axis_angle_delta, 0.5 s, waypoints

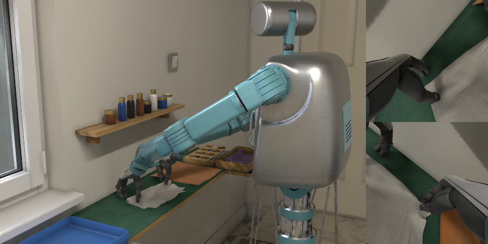R 566 -23 34, 0 0 -100, 98 -18 0, 0, tips 15 39 125, 22 52 126, 4 51 126. L 618 155 15, -1 0 -100, -98 18 1, 60, tips 15 -9 125, 21 -84 125, 4 -84 125. Base. Camera -347 1523 678, 46 -86 -21, -88 -47 -1

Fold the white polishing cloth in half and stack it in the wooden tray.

right position: 0.0 0.0 0.0; thumb: 0.1 1.3 -0.4; index: -0.1 -1.0 -0.4; middle: 0.1 -0.4 -0.2
left position: 0.0 0.1 -0.1; gripper: 4.9; thumb: 0.0 -0.6 0.0; index: 0.0 0.5 0.0; middle: 0.0 0.5 0.0
base: 0.0 0.0 0.0
